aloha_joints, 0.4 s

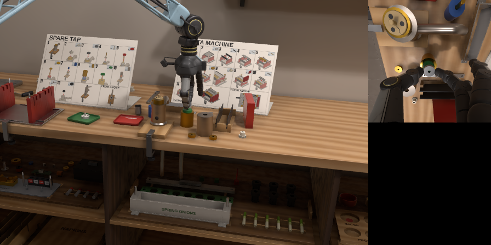R joints 30 54 -15 70 16 55 -49, 726 -518 101, 4 -1 -100, 100 3 4, 25, tips 0 -26 176, 30 101 173, 0 22 178, -30 101 173. Torso joints 557. Camera -794 -851 600, 91 21 -35, 23 -97 3
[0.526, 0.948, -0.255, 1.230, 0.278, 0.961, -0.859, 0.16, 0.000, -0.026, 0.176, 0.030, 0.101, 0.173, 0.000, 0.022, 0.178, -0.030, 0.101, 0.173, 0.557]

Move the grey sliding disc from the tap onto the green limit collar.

[0.528, 0.956, -0.253, 1.235, 0.279, 0.948, -0.861, 0.07, 0.000, -0.021, 0.174, 0.030, 0.101, 0.174, 0.000, 0.014, 0.176, -0.030, 0.101, 0.173, 0.557]
